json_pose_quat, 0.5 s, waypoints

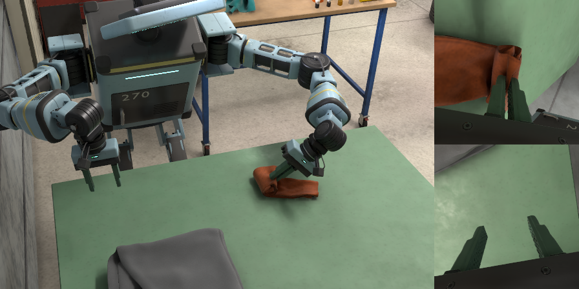R 573 -216 174, 2 11 -99, -15 -98 -11, 58. L 541 281 48, -19 -69 -70, -20 -67 71, 6. Base. Camera 1702 -267 1091, -77 24 -59, 30 95 0
{"right": {"position": [0.573, -0.216, 0.174], "rotation": [0.054, -0.996, 0.075, -0.006], "gripper": 0.058}, "left": {"position": [0.541, 0.281, 0.048], "rotation": [0.383, 0.913, -0.130, -0.051], "gripper": 0.006}, "base": [0.000, 0.000, 0.000]}

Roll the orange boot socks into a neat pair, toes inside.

{"right": {"rotation": [0.058, -0.995, 0.075, -0.003]}, "left": {"position": [0.545, 0.291, 0.039], "rotation": [0.453, 0.877, -0.146, -0.070], "gripper": 0.005}}
